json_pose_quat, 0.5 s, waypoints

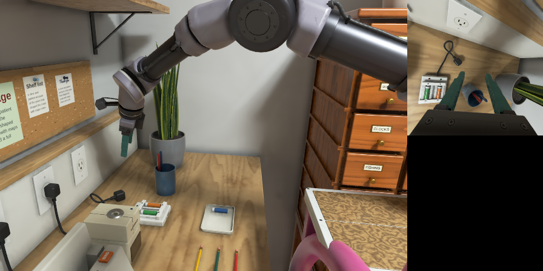R 531 692 187, 36 30 -88, 91 8 40, 50. Camera -270 333 508, 94 14 -32, 15 -99 1
{"arm": {"position": [0.531, 0.692, 0.187], "rotation": [0.041, 0.634, 0.734, 0.239], "gripper": 0.050}}

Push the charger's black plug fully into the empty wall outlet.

{"arm": {"position": [0.495, 0.693, 0.169], "rotation": [-0.063, 0.832, 0.533, 0.141]}}
